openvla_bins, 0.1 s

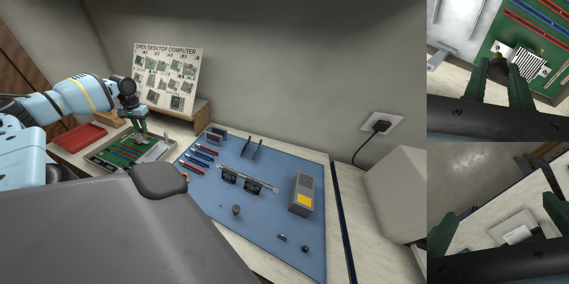R 402 233 -100, 0 75 66, -66 -50 56, 110. L -338 -58 672, 0 75 66, -98 -11 13, 25. Base. Head 49 41. Camera 509, 0 -75 -66

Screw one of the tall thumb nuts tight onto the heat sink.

128 128 128 128 128 128 255 129 128 128 128 128 128 0 128 128 128 128 128
